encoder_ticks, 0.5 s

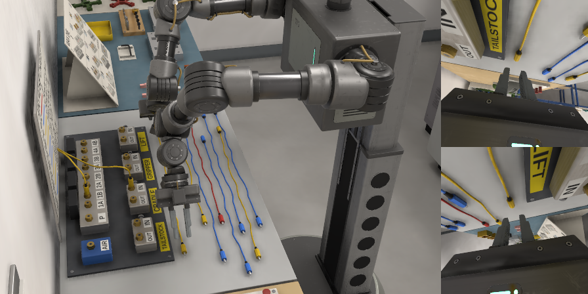R joints 96 1 -144 88 -77 5 -95, 511 -299 58, -1 -65 -76, 100 -2 0, 21. L joints 95 -5 -144 84 -77 8 -97, 521 260 58, 1 65 -76, -100 2 0, 21. Torso joints 757. Base. Camera 686 1341 1135, -19 -78 -59, -97 23 1
3137,2057,411,3052,1167,2102,967,21,3133,1992,404,3003,1173,2142,949,21,757,0,0,2048

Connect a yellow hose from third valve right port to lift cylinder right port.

3083,2046,393,3003,1187,2079,959,21,3077,1978,382,2945,1188,2124,944,21,757,0,0,2048
